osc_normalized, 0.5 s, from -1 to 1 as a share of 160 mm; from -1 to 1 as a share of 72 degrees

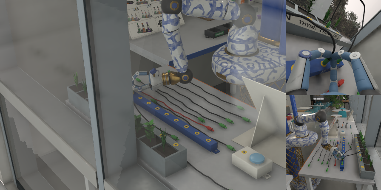R 553 -214 72, 82 -57 -11, -56 -82 11, 2, tips 0 -13 133, 2 2 134, -9 6 132. Base. Camera 1569 1372 1013, -50 -73 -47, -81 58 -5

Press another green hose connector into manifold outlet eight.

[0.016, 0.011, -0.003, -0.222, 0.171, 0.033, 1.00, 0.000, 0.000, 0.000, 0.000, 0.000, 0.000, 0.006, -0.001, -0.006, 0.000, 0.000, 0.000]
